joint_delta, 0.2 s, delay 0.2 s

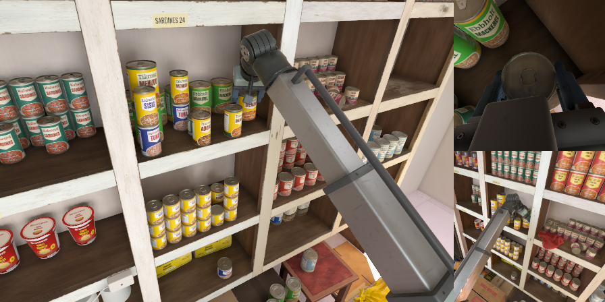R joints 38 124 197 225 -20 -90 27, 691 -607 1346, 20 -60 -77, -95 -31 0, 64. Camera 545 188 1635, 21 -83 -52, -96 -26 3

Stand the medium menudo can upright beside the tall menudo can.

R499477508507499523509487
